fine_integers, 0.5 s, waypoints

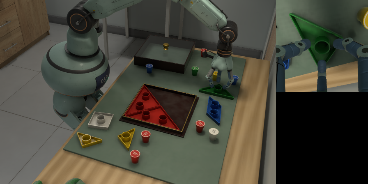R 590 64 57, 0 -1 -100, 78 63 -1, 46, tips 0 -31 146, 27 16 146, -27 15 146. Base. Camera 675 -1141 857, -29 75 -59, 93 37 0
58970,6431,5701,-13591,-28312,145,4609,0,-3104,14640,2709,1564,14649,-2673,1533,14647,0,0,0

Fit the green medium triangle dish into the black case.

59079,6378,4178,-13620,-28343,57,3779,0,-2604,14640,2309,1364,14649,-2273,1333,14647,-6,-3,0
